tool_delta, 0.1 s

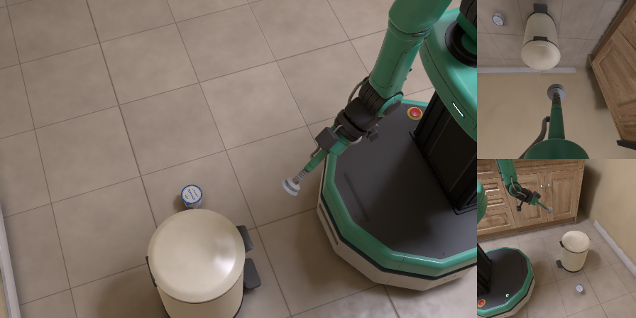R 112 1144 558, -60 71 -37, 50 -4 -87, 40. Camera 1823, 0 88 48, 100 0 0

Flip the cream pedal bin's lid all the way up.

R509474518505483500500
